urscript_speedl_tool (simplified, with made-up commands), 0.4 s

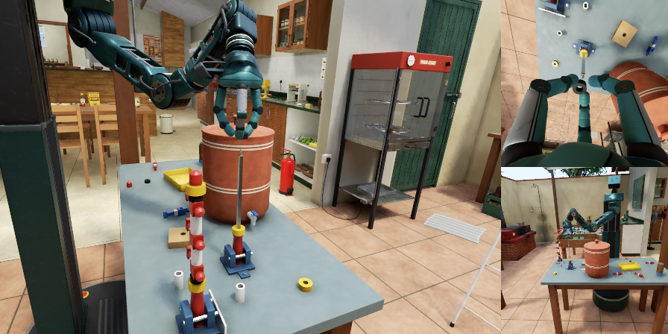R -22 115 631, 0 100 0, -14 0 99, 22, tips 0 -20 153, 14 8 152, -19 11 152. Base. Camera 456, 1 30 95, 100 -4 0

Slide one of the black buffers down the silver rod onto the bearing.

speedl(in_tool([0.000, 0.000, 0.000, 0.00, 0.00, 0.00]), a=5)
rq_move(219)
set_thumb([0.000, -0.003, 0.000])
set_index([0.002, 0.002, -0.001])
set_middle([-0.003, 0.000, 0.000])
set_base([0.000, 0.000, 0.000])
